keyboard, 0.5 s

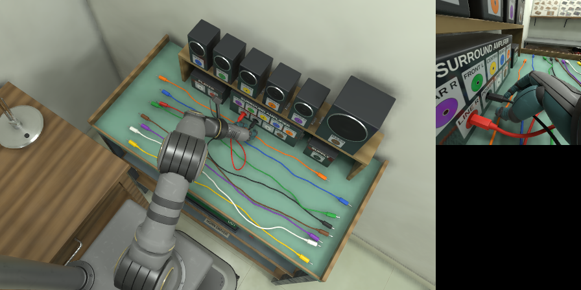R 105 1035 483, 44 73 52, 80 -5 -60, 12, tips 12 22 104, 13 57 105, 5 36 62. Base. Camera 1062, 0 92 38, 100 0 0

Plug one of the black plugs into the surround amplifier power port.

> d5 r3 w5 i3 l2
